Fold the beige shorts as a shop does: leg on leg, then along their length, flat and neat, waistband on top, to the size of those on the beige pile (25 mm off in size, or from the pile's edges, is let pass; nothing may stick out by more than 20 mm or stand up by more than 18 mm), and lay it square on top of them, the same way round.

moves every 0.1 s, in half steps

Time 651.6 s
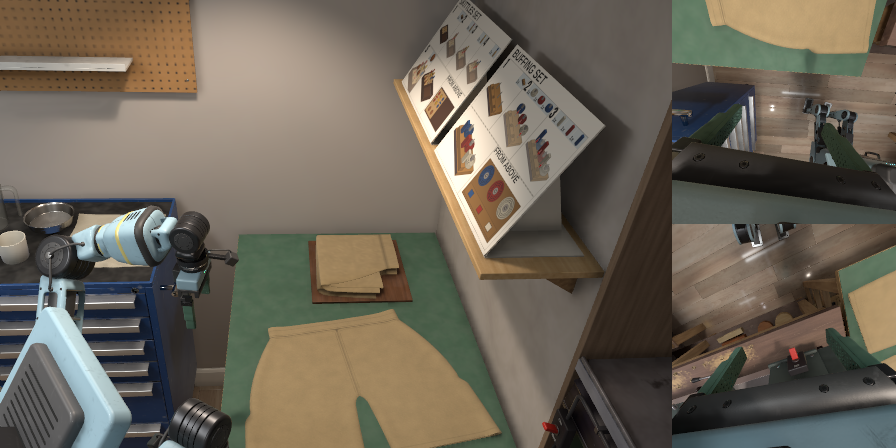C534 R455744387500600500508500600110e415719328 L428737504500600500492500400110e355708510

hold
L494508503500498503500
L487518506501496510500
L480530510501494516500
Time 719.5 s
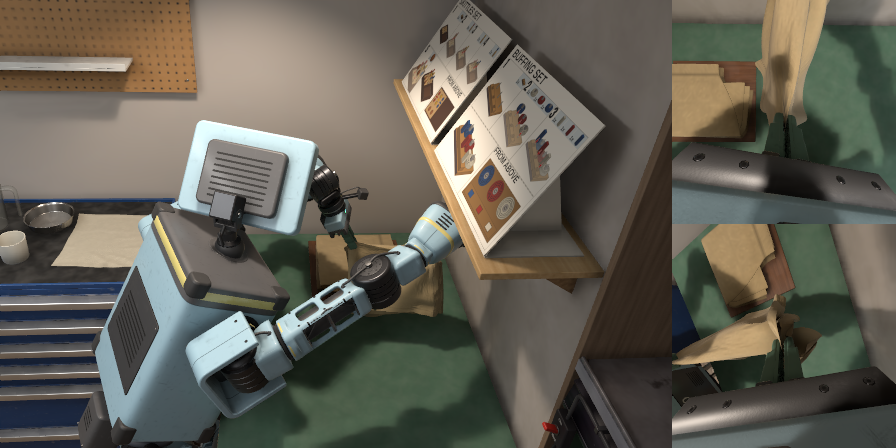C534 R574736565478593531597524495004e529710501 L521735570542591502489508401005e463713630

hold
hold
hold
hold
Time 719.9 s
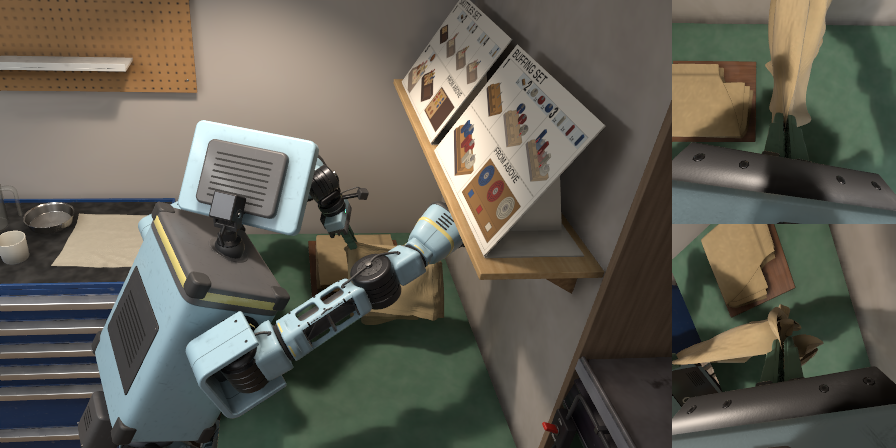C534 R574736565478593531597524495004e529710501 L521735570542591502489508401005e463713630

hold
hold
hold
hold
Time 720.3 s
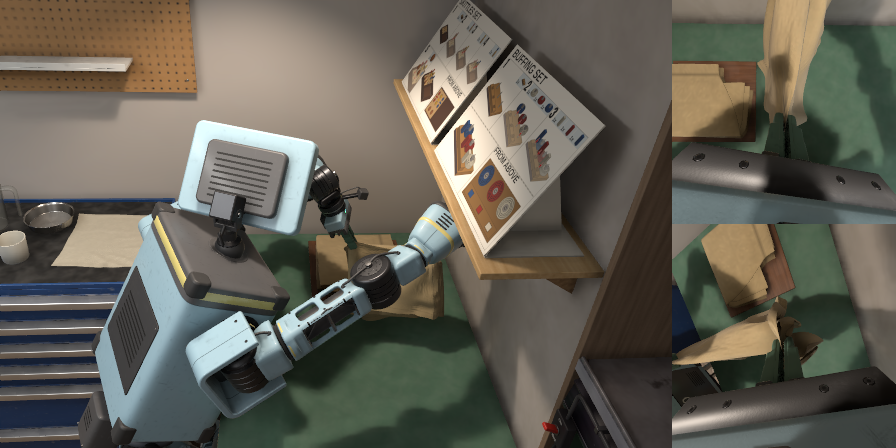C534 R574736565478593531597524495004e529710501 L521735570542591502489508401005e463713630

hold
hold
hold
hold
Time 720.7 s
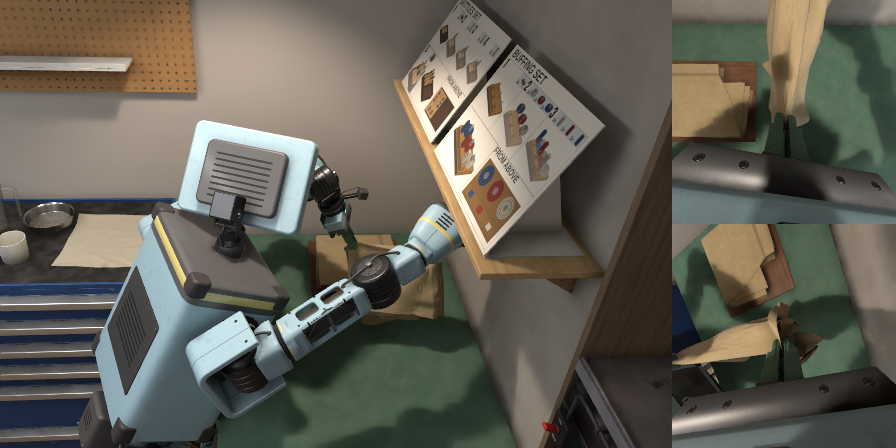C534 R574736565478593531597524495004e529710501 L521735570542591502489508401005e463713630

hold
hold
hold
hold
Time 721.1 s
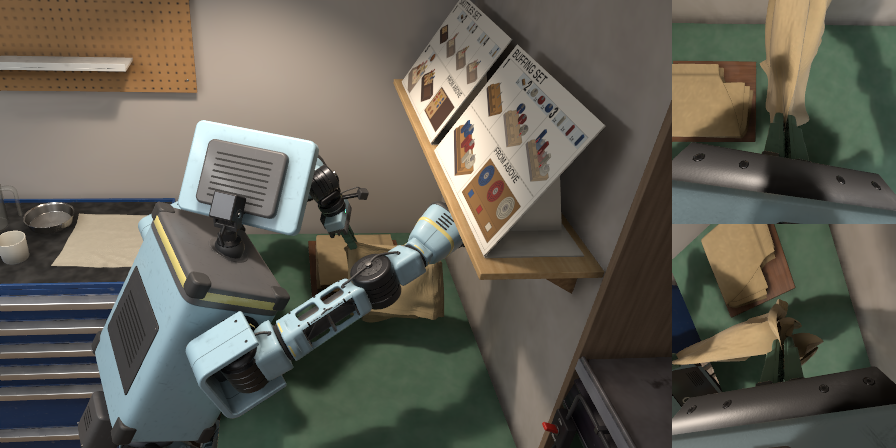C534 R574736565478593531597524495004e529710501 L521735570542591502489508401005e463713630

hold
hold
hold
hold
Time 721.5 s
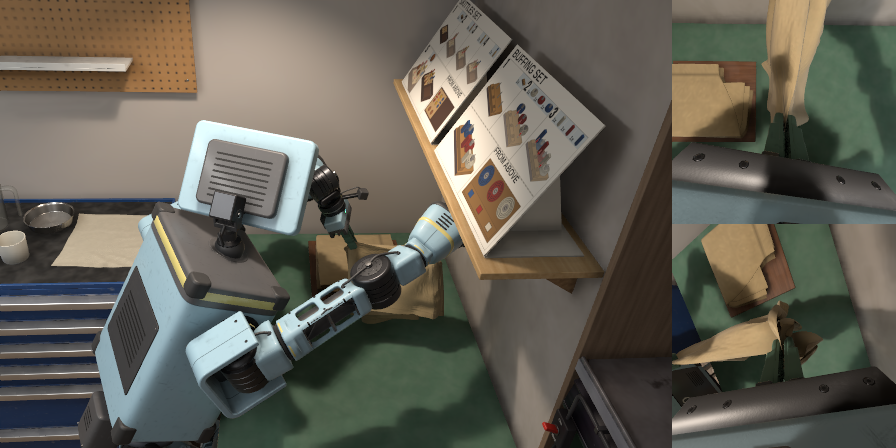C534 R574736565478593531597524495004e529710501 L521735570542591502489508401005e463713630

hold
hold
hold
hold
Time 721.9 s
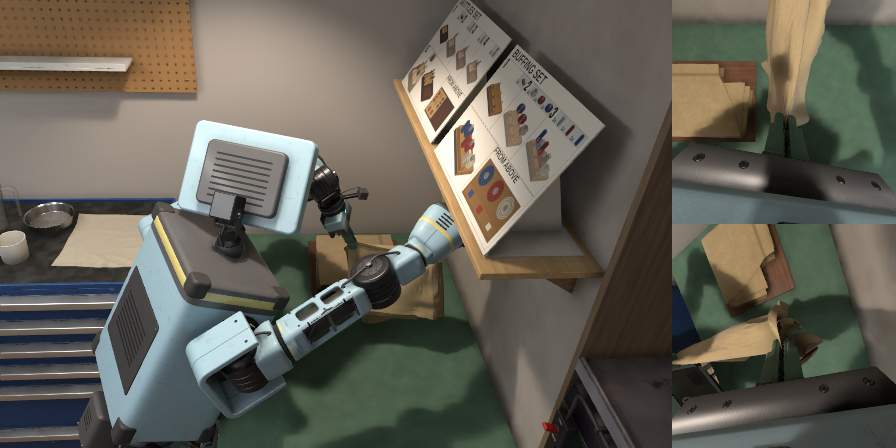C534 R574736565478593531597524495004e529710501 L521735570542591502489508401005e463713630

hold
hold
hold
hold
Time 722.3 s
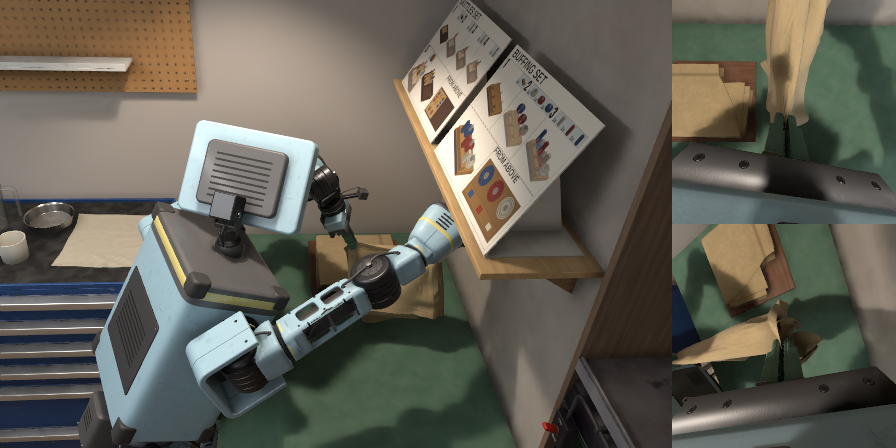C534 R574736565478593531597524495004e529710501 L521735570542591502489508401005e463713630

hold
hold
hold
R498496504503504503500 L501498513504504499500
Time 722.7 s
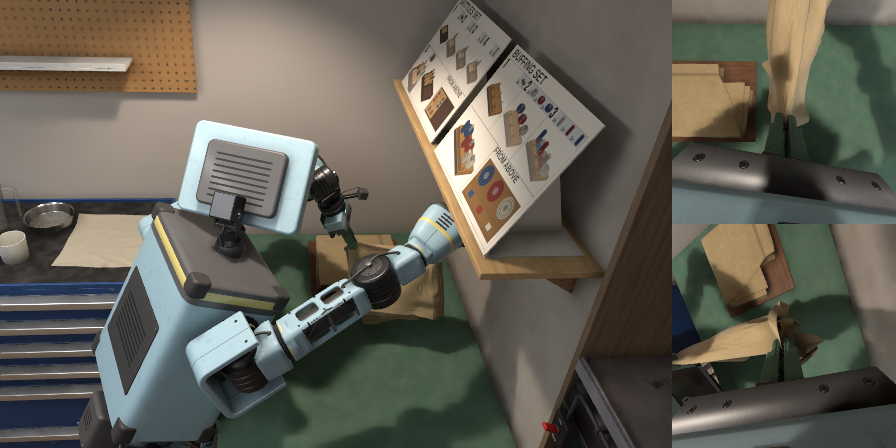C534 R574736565478593531597524495004e529710501 L521735570542591502489508401005e463713630

R500494508507510505500 L502494526507508499500
R499494511507512505500 L503494536509510498500
R499494511508514506500 L504494537509512498500
R499492514510514505500 L504492540509514498500
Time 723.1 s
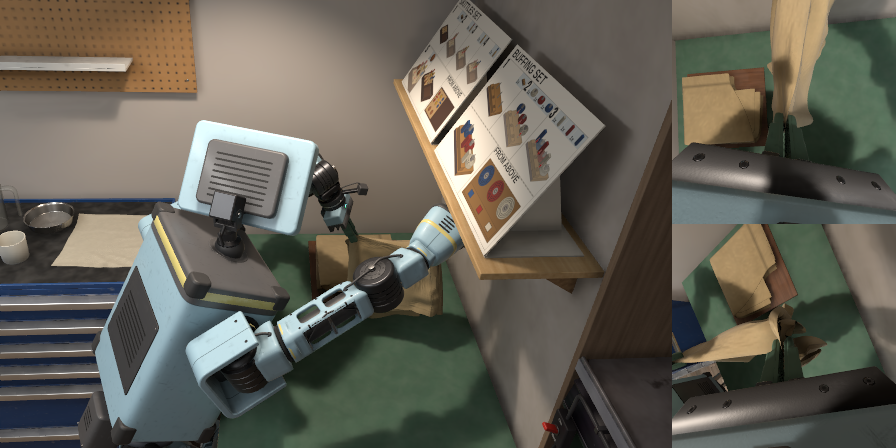C534 R574735568478590538595529487004e531710498 L521734578544590504480514403005e460714634

R499492514510516505500 L504492543510514496500
R499492517511516506500 L506492546513514496500
R499492517511518506500 L509492549514516498500
R499492517511518506500 L512492552514516498500
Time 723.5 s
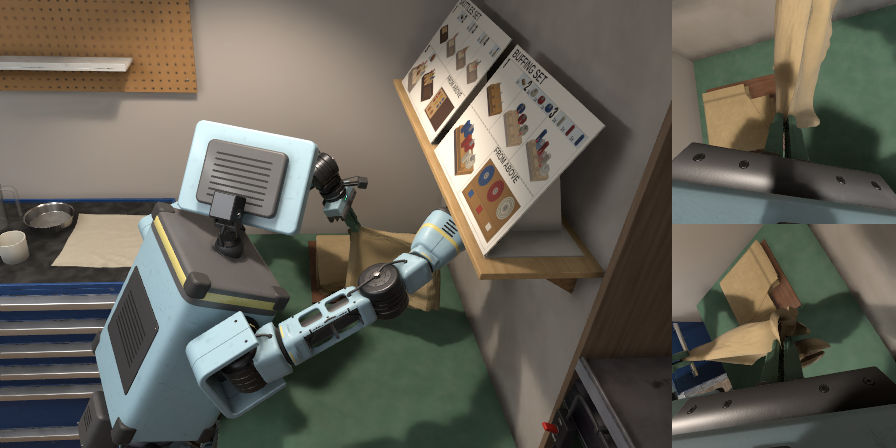C534 R574733571480586547591534477004e533710493 L523733588547588507469523408005e455715639

R501492518511520506500 L512492552516516497500
R500494521511520506500 L513492556516516497500
R499492523513520505500 L514492557517518498500
R499492523513522505500 L517492560519518497500
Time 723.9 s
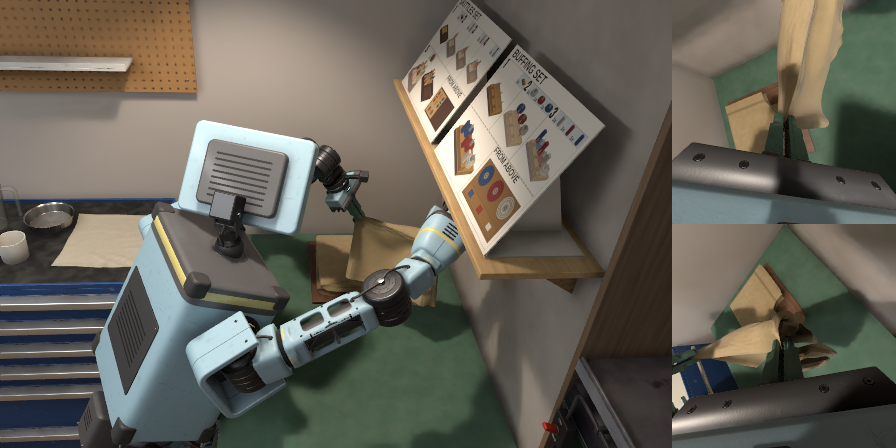C534 R573732576485580557586540467004e535710488 L526731600550586511458535416005e451717643

R499492523514522506500 L518492562520518498500
R499494523513522505500 L521494562520518498500
R499494525511522506500 L522494563520520498500e480500513
R499494528511524506500 L524496565523520498500
